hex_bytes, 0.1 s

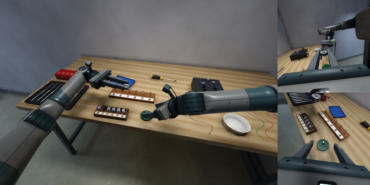R 63 486 442, -47 71 52, 75 0 67, 90. L -73 373 510, 91 0 -42, -42 0 -91, 31. Camera 556, 0 64 77, 100 0 0

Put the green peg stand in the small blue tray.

7E37FB892800800800524800800800800800800DAD
